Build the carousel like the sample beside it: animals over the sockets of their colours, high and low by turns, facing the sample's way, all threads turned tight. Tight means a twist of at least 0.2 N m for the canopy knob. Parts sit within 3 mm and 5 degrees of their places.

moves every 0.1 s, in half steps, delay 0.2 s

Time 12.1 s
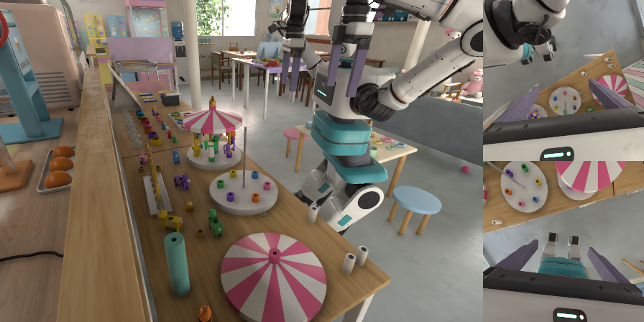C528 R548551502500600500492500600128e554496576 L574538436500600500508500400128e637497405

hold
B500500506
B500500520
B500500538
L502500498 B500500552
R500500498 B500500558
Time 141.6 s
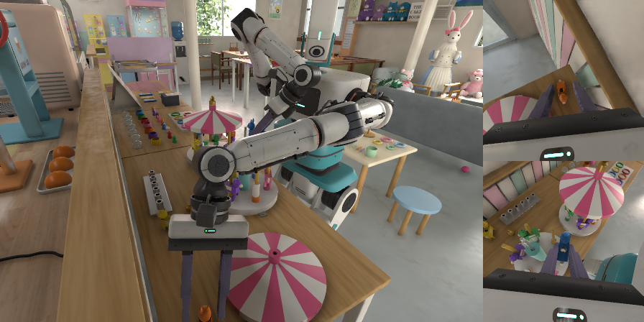C528 R514582456450581531554500584024e504498487 L486609312495591458402487485049e555543377

R500502500502498500500e475526490
R500510502e489512494 L500504500
R502516502500500498500 L500510500
R502522502e502500498 L500520500
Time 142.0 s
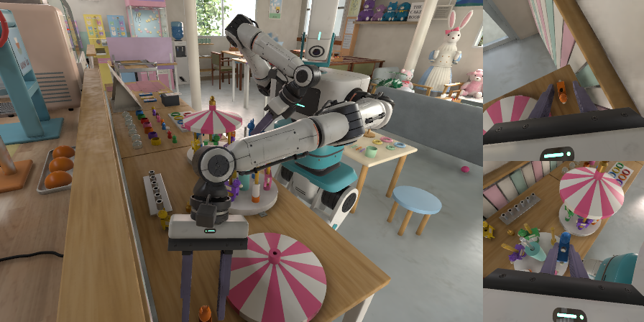C528 R514583456450580532553500585024e499503485 L486609312495591458402487485049e555543377

R500524502 L500530498
R500522500 L500536498
R500520500 L500536500
R500524500 L498538500
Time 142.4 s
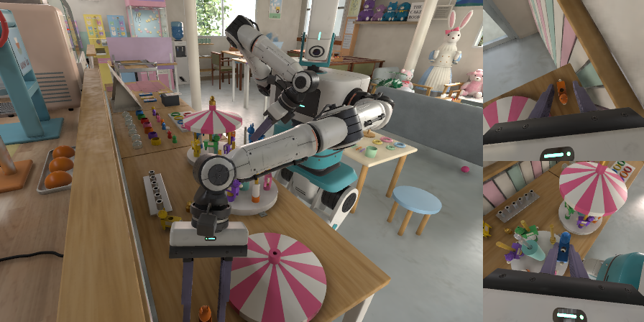C528 R514588456451581532553499585024e500503484 L486615312495591458402487485049e554546377

R500534500 L500538500
R500550500 L500534500
R500560500e488538476 L500532500
R500560500e478550474 L500526500
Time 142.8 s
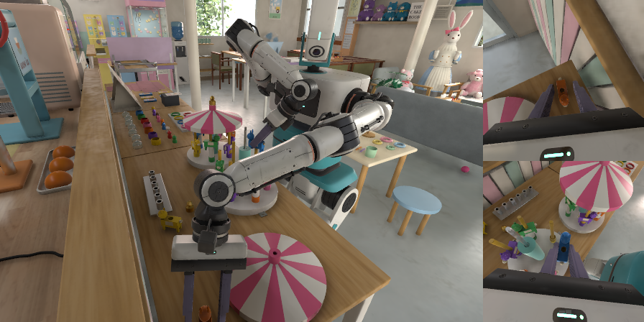C528 R514596456451581532553499585024e499507481 L486623312495591458402487485049e554550377

R500552500e475550478 L500520500
R500534500 L500510500
R500520500 L500506500
L500504500
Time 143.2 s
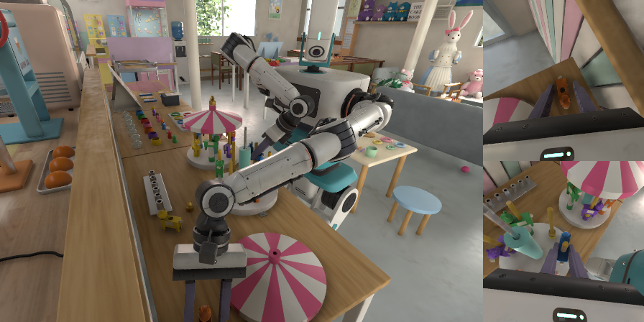C528 R514606456451581532553499585024e496516476 L486628312495591458402487485049e553553378

hold
hold
R500500500500500500514 L500500500500500500460
L500500500500500500460
L500500500500500500460
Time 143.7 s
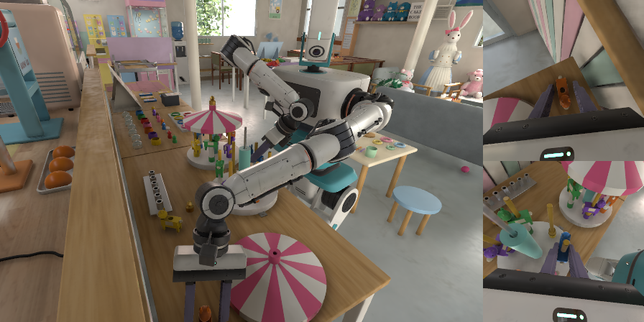C528 R514607456451581532553499585024e496517476 L486628312495591458402487485049e553553378

hold
L500500500500500500465
hold
hold
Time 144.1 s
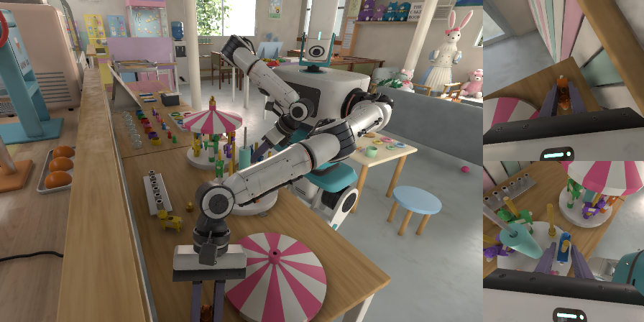C528 R514607456451581532553500585038e496517476 L486628312495590458402487485025e553553378

R500494500 L500492500
R500486502 L502480500
R500470502 L503460505500502500500
R500452500 L504440515500504500500
R500434500 L509428534500510500500
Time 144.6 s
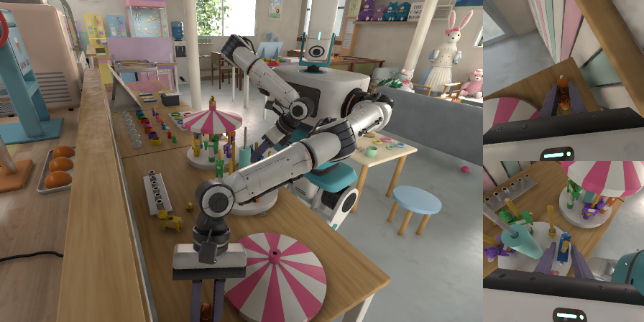C528 R514605457451581532553499585038e496515477 L486625312495591458402487485024e554550376

R500422500e503460531 L515426553500516498500
R498424500500500500500e514448535 L519432568501524496500
R494434501e520444538 L519438578503530496500
R481448503498500498500e513450543 L521446583503534496500
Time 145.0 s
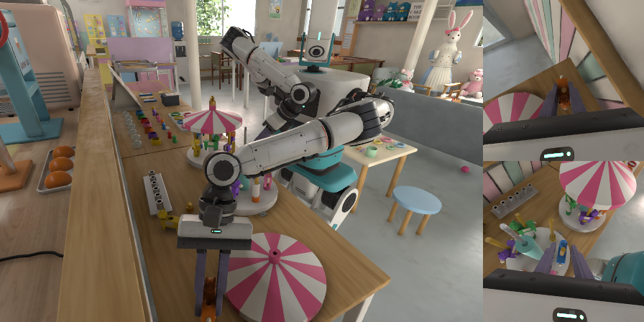C528 R514591457451581531553500585038e497506484 L488610320491590458401488495024e566534371

R467456505497500495500e492464549 L522454587501536494500
R448460506495500491500e462482559 L521458591501536494500
R434462507492500485500e439494571 L521460593501536494500
R426466508489500482500 L523464593501536496500
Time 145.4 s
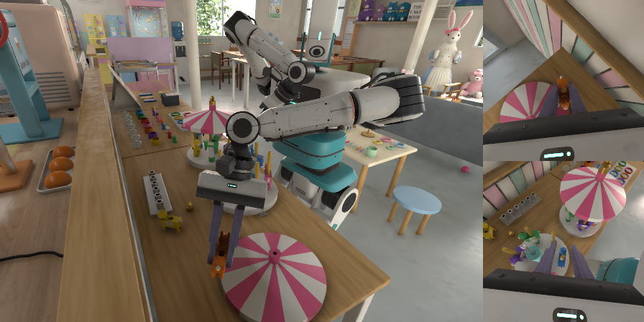C528 R509579457453583529553500585038e494499494 L493599338483590461402491520024e579524369

R423470510487500480500 L523468593501538496500
R421474509487500480500 L523470593501538496500e534474506
R420476507485500479540 L523470595501536494500
R420476507485500479540 L524472597499536494500
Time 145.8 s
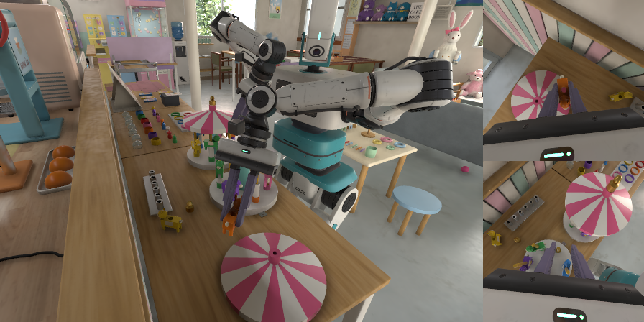C528 R493572459466592522553499585038e480501512 L498591358475591466411493546024e589518369

R419478509487500480540 L525472595499538496500
R419482509487500480540 L525474595498538498500
R419484509487500480540e473528550 L522476597499536496500
R417486509487500482540 L524478599499534496500
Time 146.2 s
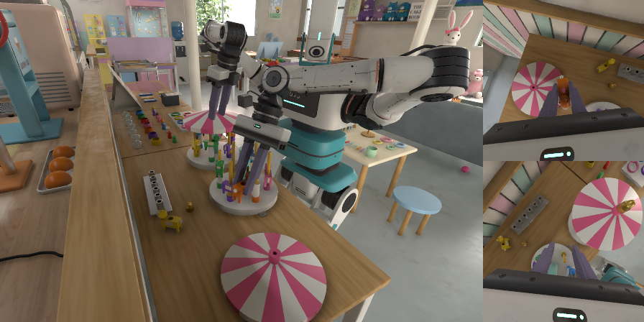C528 R475567461482598512553499585068e470509527 L503585379469591472427497568024e594514370

R417490509488500484540 L526480600498532498500
R426498508490500486540 L526486598498528498500
R438506506493500491540 L525490593500520498500e486472524
R452514506496500497527 L521500579500512498500e484474524
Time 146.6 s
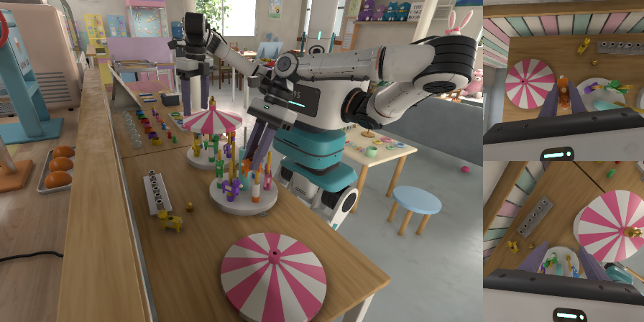C528 R458565463497600503553499585090e466515534 L509580400465591478446499584024e593509373

R469520505 L517512558e483482517
R482520501500500500500 L511518534502502498500
R492516499 L504516515
R498508500 L501512504
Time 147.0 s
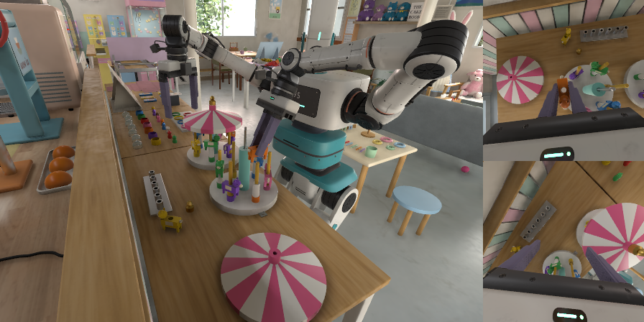C528 R449568464500600500553500585126e464518535 L513581415464591480453500588024e590505377

hold
R500500500
hold
hold
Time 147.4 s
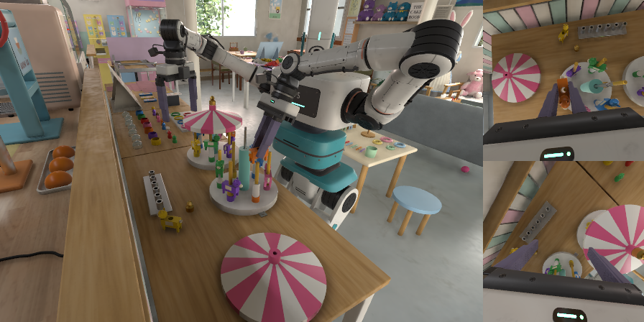C528 R448569464500600500553500585128e464519535 L513583417464591481453500588024e589505377

L500500500
L498508502
L497516504
L498522502
L500524502
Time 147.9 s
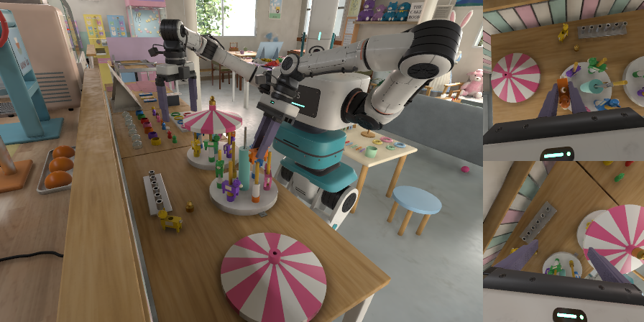C528 R448569464500600500553500585128e464519535 L513585417464591481453500588024e588506377

L502522500
L502520500
L500524500
L500534500
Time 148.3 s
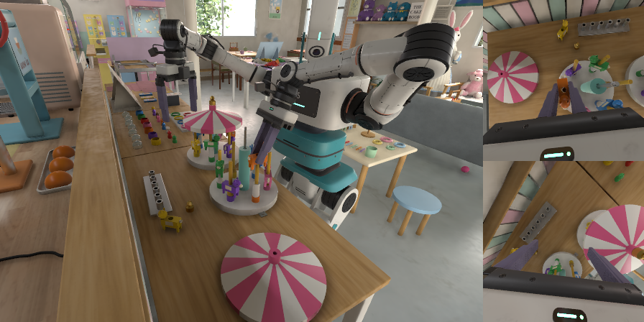C528 R448569464500600500553500585128e464519535 L513590417464591481453500588024e586507376

L500548500e480508501
L500560502
L502560502
L502552502
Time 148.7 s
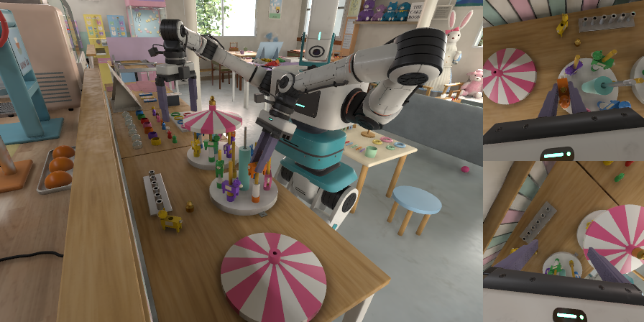C528 R448569464500600500553500585128e464519535 L513600417464591481453500588024e581510376

L500536500
L500522500
hold
hold
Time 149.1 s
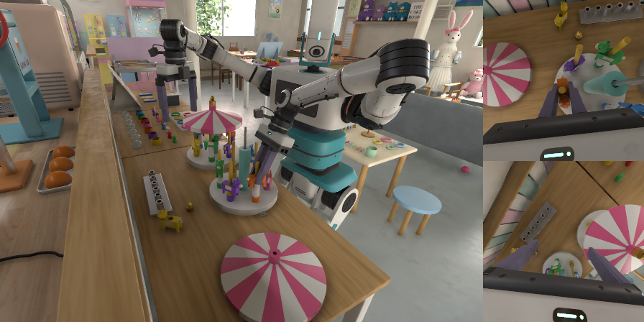C528 R448569464500600500553500585128e464519535 L513608417464591481453500588024e577513375

hold
L502502500
L504502501
hold
hold
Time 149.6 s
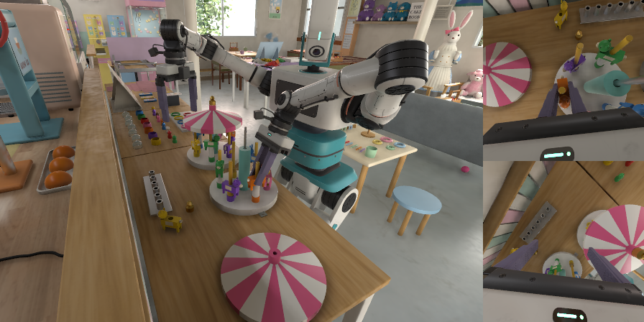C528 R448569464500600500553500585128e464519535 L513608417464591481453500588024e577513375

hold
L500502502500500500514
hold
hold
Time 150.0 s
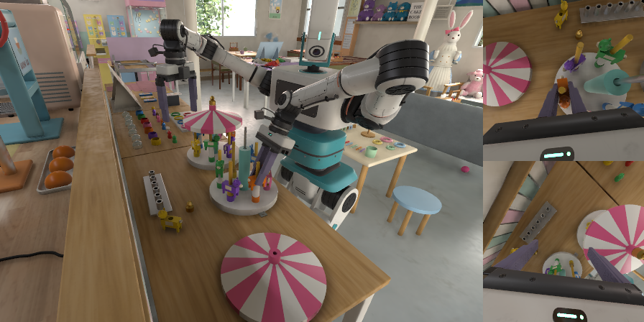C528 R448569464500600500553500585128e464519535 L513608417464591481453500588024e577513375

hold
hold
hold
L500492500
L500478500
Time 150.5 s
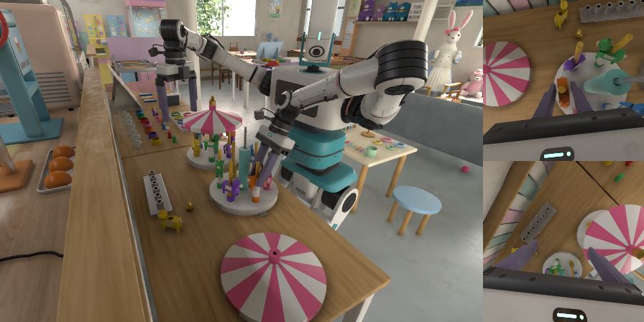C528 R448569464500600500553500585128e464519535 L513609418464591481453500588038e576513375

L500454498
L500426498e537468510
L500412500e543464511
L498414502e537472510
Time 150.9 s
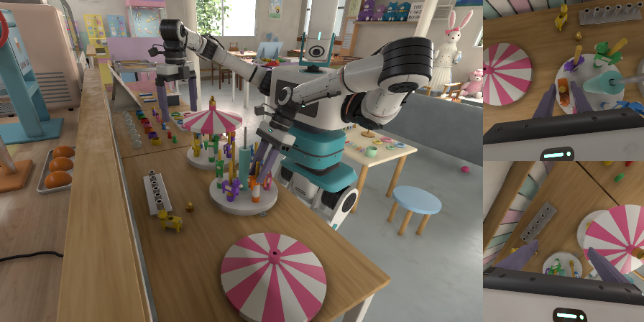C528 R448569464500600500553500585128e464519535 L514601417464591481453500588038e582509376

L489432494500502498511
L472450487500504498500
L449470477500508498500
L426484469501516496500
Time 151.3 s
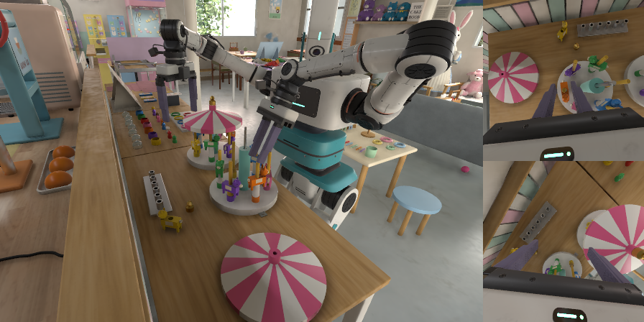C528 R448569464500600500553500585128e464519535 L512585417464592481454500589038e587506377

L409496461503524494500
L402506457503530492500
L400514457501532492500e439536502
L399516459501534492500e434536509
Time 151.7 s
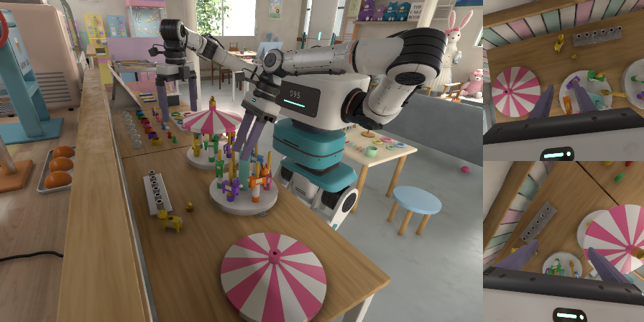C528 R448569464500600500553500585128e464519535 L495582410466593488467500594049e578512375

L399520459501534492500
L402528457501534492500
L406536458499532492500
L413544461497532493500
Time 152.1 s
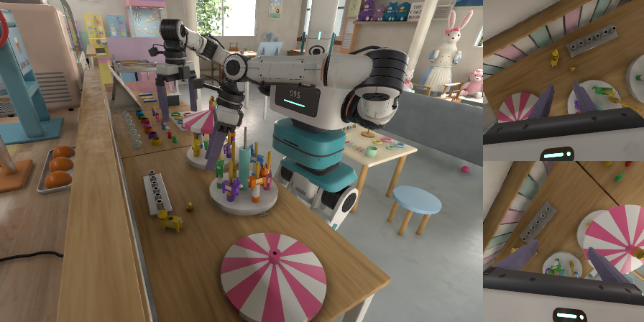C528 R448569464500600500553500585128e464519535 L474585400472596498491500600049e562522379

L422552467499530494500
L434562471499524496500
L449568477496518497500
L468564487496510499500
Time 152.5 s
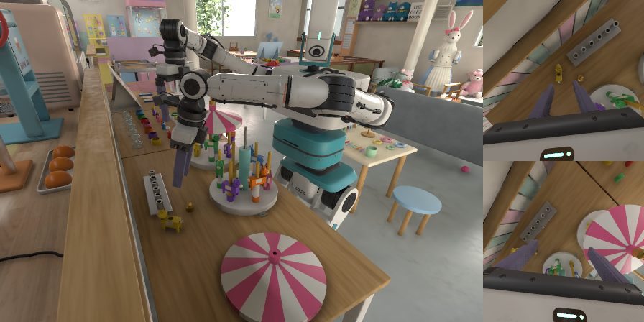C528 R448569464500600500553500585128e464519535 L456595392478597504514499599049e544535390

L481554493498504500500
L491536494
L496520497
L498508500
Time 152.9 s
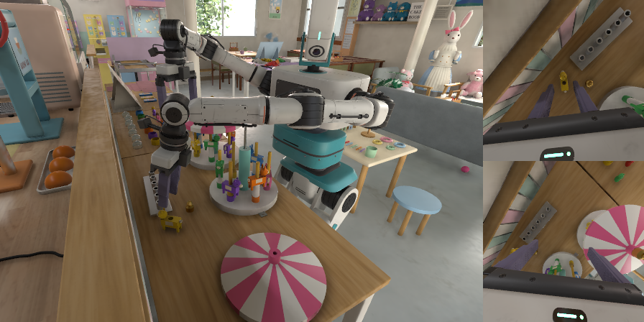C528 R448569464500600500553500585128e464519535 L450608390480598505521499598049e538544397

hold
hold
hold
hold
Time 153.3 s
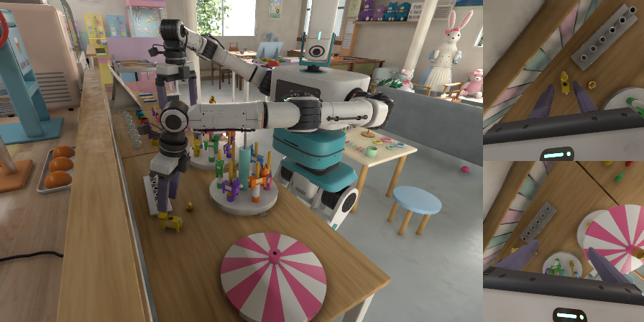C528 R448569464500600500553500585128e464519535 L450610390480598505521500598049e538544396

L500514500500502500500
L500530500
L502548500
L500558498
L500562498
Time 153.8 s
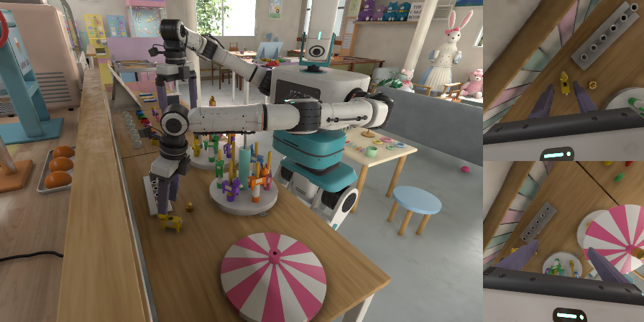C528 R448569464500600500553500585128e464519535 L450614390480598505522500598049e538547396

L500556500
L500540502
L500524500
L500510500
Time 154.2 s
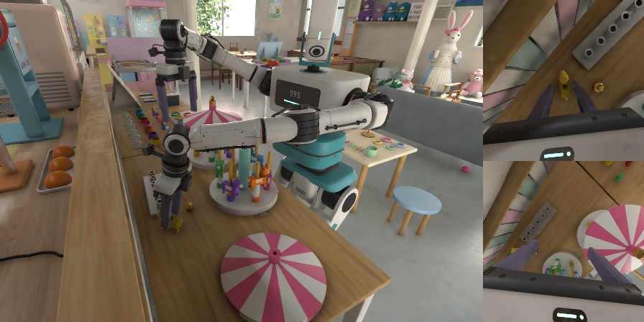C528 R448569464500600500553500585128e464519535 L450627390480598505522500598049e538553396

hold
hold
hold
L500500500500502500460
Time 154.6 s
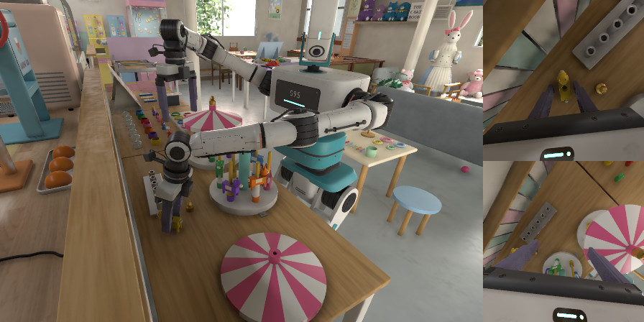C528 R448569464500600500553500585128e464519535 L450629390480598505522500598049e538554396

L500500500500502500460
L500500500500500500460
hold
L500500500500500500469
hold
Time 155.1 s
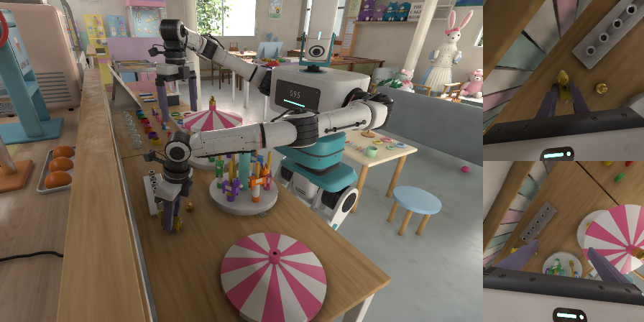C528 R448569464500600500553500585128e464519535 L450629390480598505522500598025e538554396

L500494500
L500482500
L508462501
L525444506500498500500
L547432510500494500500
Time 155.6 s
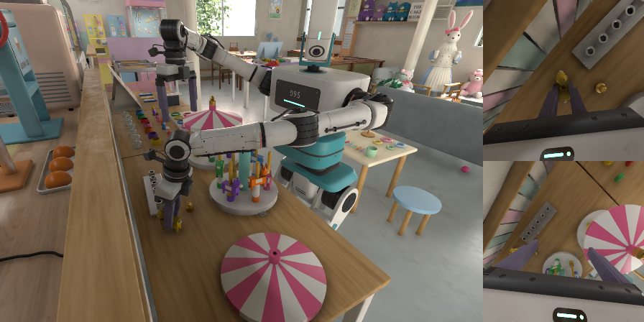C528 R448570464500600500553500585128e464519535 L450626390480598505522500597024e539551394

L567424513500492500500e565424436
L578420517500488498500
L582420520502484498500
L581424524502482498500
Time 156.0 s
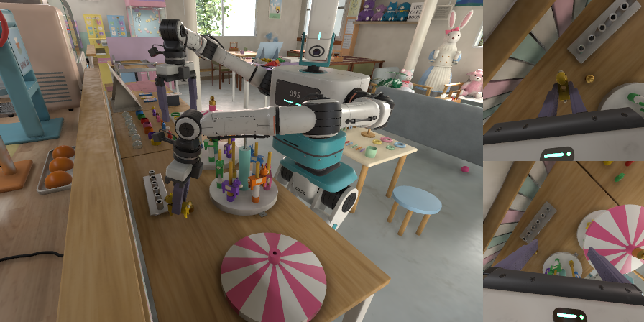C528 R448570464500600500553500585128e464519535 L461611392478598503517501598024e552536381

L581424528502480498500
L578424533501478496500
L573422538500478498500
L567422546500480498500
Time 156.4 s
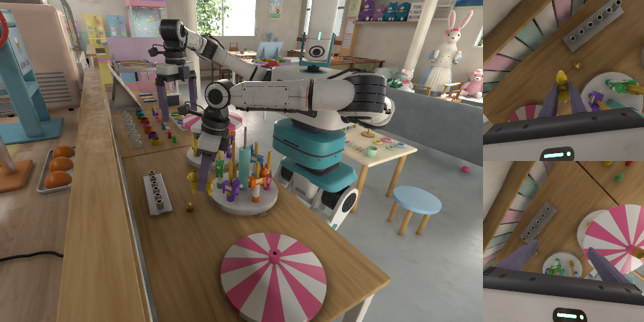C528 R448569464500600500553500585128e464519535 L478594397478598500503500600024e566523375

L562420553502480498500
L551420561502478498500
L541422572500478498500e510442536
L529428582500480498500e496442548
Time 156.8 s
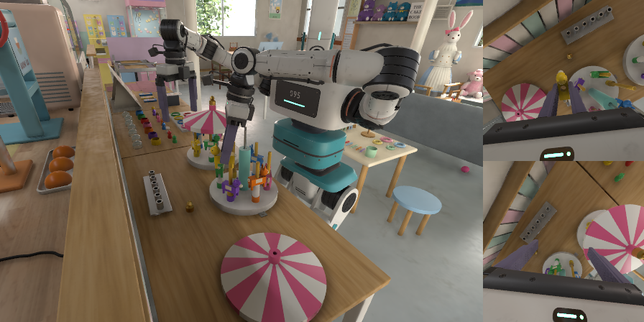C528 R448569464500600500553500585128e464519535 L492577408478598497488500599024e575512377

L518436588500480498500e486446557
L509448593500480498500
L500460599502480500500
L494480594502482500500
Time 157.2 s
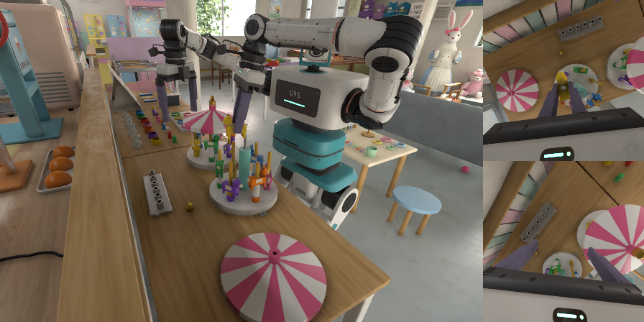C528 R448569464500600500553500585128e464519535 L498562426480598494472500596024e572500389

L490502584500484500500
L488524571500488500500
L490542559502490500500
L492564545502492500500
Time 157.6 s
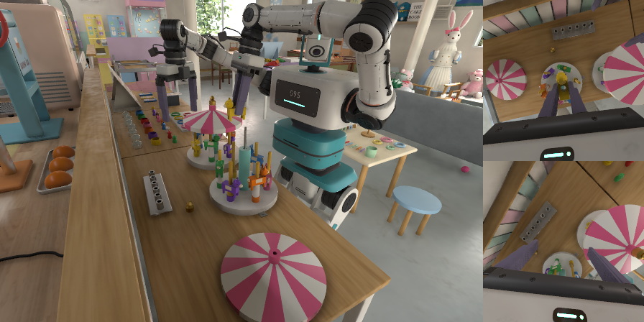C528 R448569464500600500553500585128e464519535 L497560445481598491460501592024e565496402

L495582532502492500500
L497580520500494500500
L498566512
L499546504e491506505
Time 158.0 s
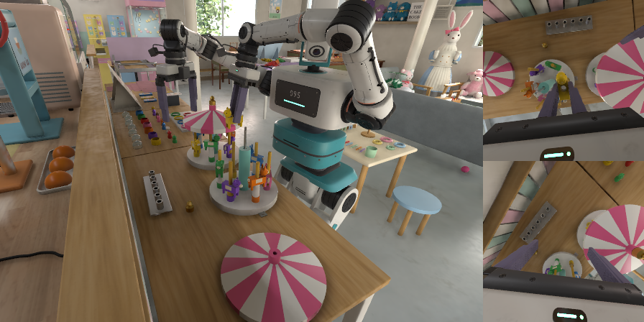C528 R448569464500600500553500585128e464519535 L495574454482598490454500589024e558498407

L500528502
L500514500
hold
hold
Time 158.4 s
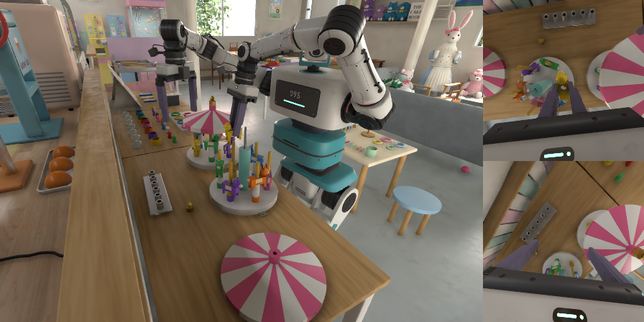C528 R448569464500600500553500585128e464519535 L495583455482598490453500589024e556499408

hold
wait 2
L500508502
L499516506
L499522504500500502500
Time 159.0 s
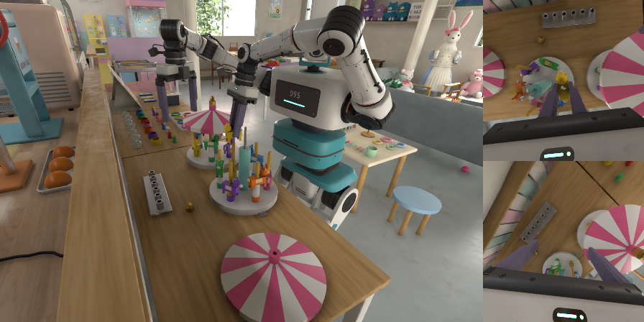C528 R448569464500600500553500585128e464519535 L495584455482598490453500589024e556500408

L500522502
L500520500
L500520500
L500526500
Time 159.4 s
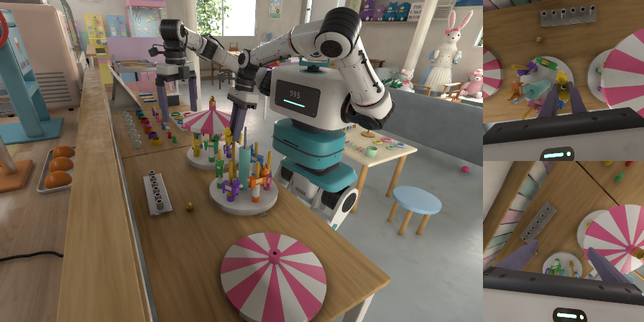C528 R448569464500600500553500585128e464519535 L495589456481598490453500588024e555501408

L500538500
L500552500
L500562500
L502566500
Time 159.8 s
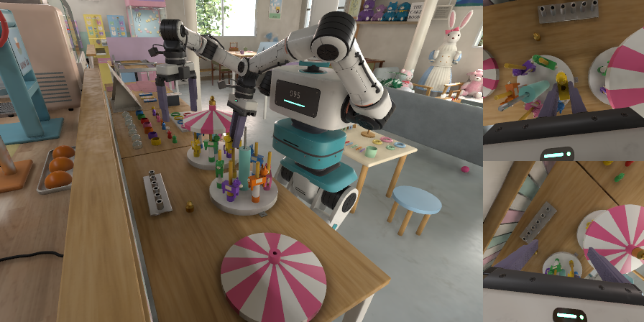C528 R448569464500600500553500585128e464519535 L495597456481598490453500588024e552503409

L502564500
L500560500
L500552500
L500536500
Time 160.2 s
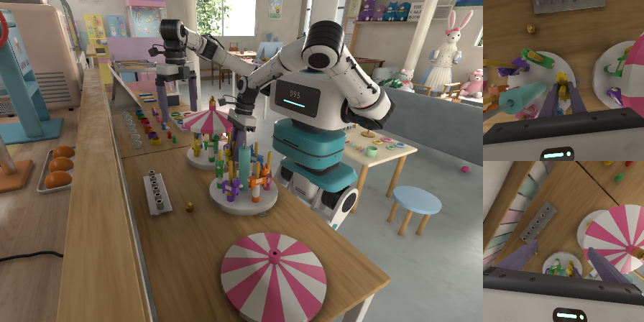C528 R448569464500600500553500585128e464519535 L495611456481598490453500589024e547508410

L500522500
hold
L500502500
hold
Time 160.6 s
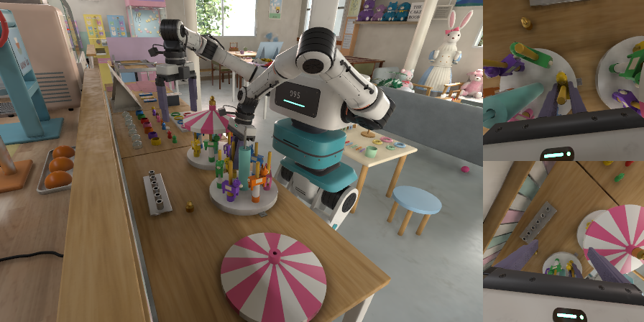C528 R448569464500600500553500585128e464519535 L495616456481598490454500589024e545510411

hold
L500502500500500500514
hold
hold
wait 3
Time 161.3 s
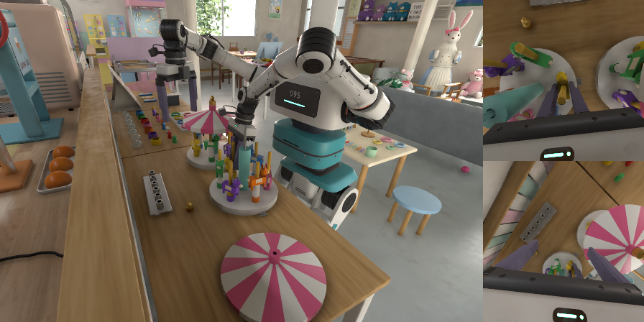C528 R448570464500600500553500585128e464519535 L495617456481598490454500589038e545510411

L500492500
L500480500
L500456500
L500426500
L500402500
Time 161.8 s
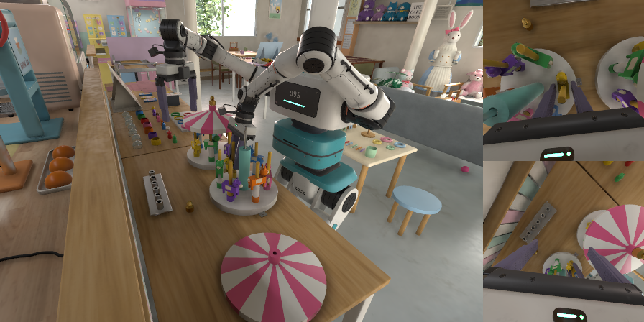C528 R448569464500600500553500585128e464519535 L495614456481598490454500589038e547508410

L500388500
L500380498500498498515
L501378494e539464496
L505384485500500498500e539468494
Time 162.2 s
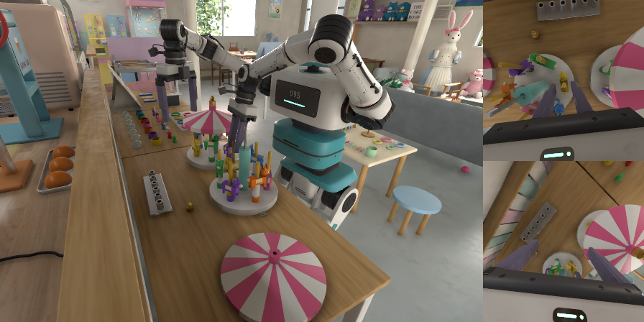C528 R448569464500600500553500585128e464519535 L495592456481598490453500588038e555501408

L509394471501500496500
L512414455503498496500
L514436441503496496500
L518458426501496496500
